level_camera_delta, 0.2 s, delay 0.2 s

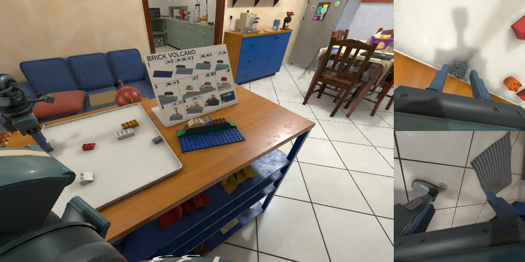R 281 810 -277, -22 90 -38, 21 -33 -92, 110. L -544 389 422, -1 100 -1, 73 0 -68, 46. Base. Head 30 39. Camera 1291, 0 63 78, 100 0 0

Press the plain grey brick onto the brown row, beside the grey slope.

R500500500 L501517500500499500500 B500500500
